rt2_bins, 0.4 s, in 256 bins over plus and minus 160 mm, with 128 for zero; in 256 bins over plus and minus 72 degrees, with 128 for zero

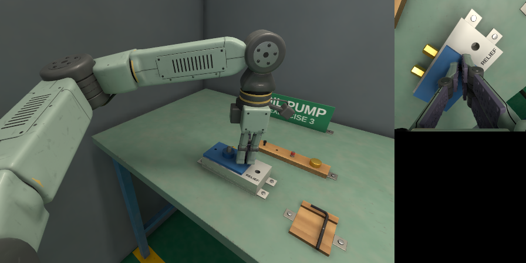R 618 -250 65, 0 0 -100, -100 -6 0, 4. Camera 221 -183 373, 85 12 -52, 13 -99 -1

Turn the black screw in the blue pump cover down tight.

0 128 127 128 128 128 44 255
